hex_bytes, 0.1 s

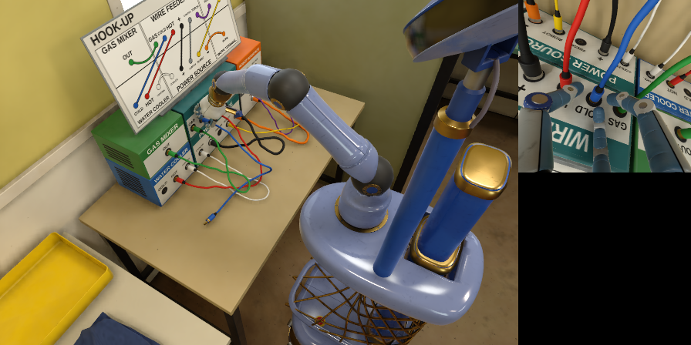R -228 891 1006, -38 87 31, -62 1 -78, 35, tips 0 -42 148, 8 7 146, -23 3 150. Base. Camera 1911, -3 76 64, 100 4 0

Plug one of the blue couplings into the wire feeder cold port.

8AC82D7377CC7F079FBCD80080080080080080086E8277EA800800800
